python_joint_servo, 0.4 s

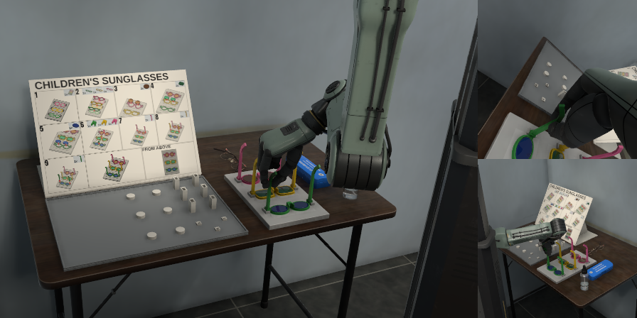R joints 77 -4 100 45 -103 -106, 294 -266 98, 19 -4 -98, 81 57 13, 0, tips 18 47 147, 22 68 150, 8 55 76, -13 51 68. Torso joints 725. Base. Camera 8 897 722, 27 -86 -43, -94 -33 6
arm.servo_j([1.336, -0.068, 1.746, 0.792, -1.805, -1.847])
arm.gripper.move(0.000)
arm.move_thumb(0.018, 0.047, 0.147)
arm.move_index(0.022, 0.068, 0.150)
arm.move_middle(0.008, 0.055, 0.076)
arm.move_ring(-0.013, 0.051, 0.068)
torso.move(0.725)
base.move(0.000, 0.000, 0.000)

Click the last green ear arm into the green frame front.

arm.servo_j([1.336, -0.069, 1.748, 0.792, -1.806, -1.847])
arm.gripper.move(0.007)
arm.move_thumb(0.019, 0.038, 0.148)
arm.move_index(0.021, 0.075, 0.150)
arm.move_middle(0.008, 0.052, 0.084)
arm.move_ring(-0.013, 0.050, 0.074)
